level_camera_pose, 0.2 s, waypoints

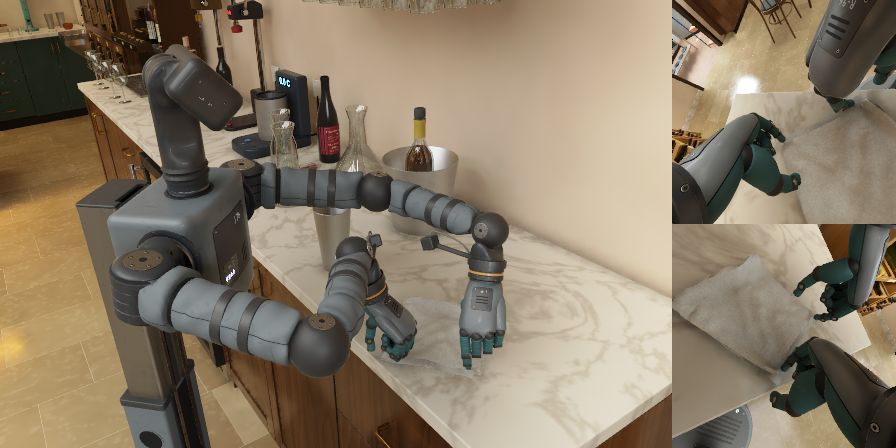R 52 694 845, -26 96 12, 92 29 -26, 22, tips 15 21 124, 15 71 126, 6 44 74, -10 40 66, -21 39 59. L 206 677 822, 6 97 24, 28 -24 93, 35, tips 15 -12 124, 15 -82 126, 7 -44 74, -10 -40 66, -22 -39 59. Camera 716, -3 45 89, 100 6 0
R513673461474596512592529474022t500500500i500500500m500500500r500500500l500500500 L551669455506597524528476593035t500500500i500500500m500500500r500500500l500500500

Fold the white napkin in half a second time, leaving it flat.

R513674461473596512592529474023i500503500m500500499 L552670456506597524528476593036m500500499l501499500
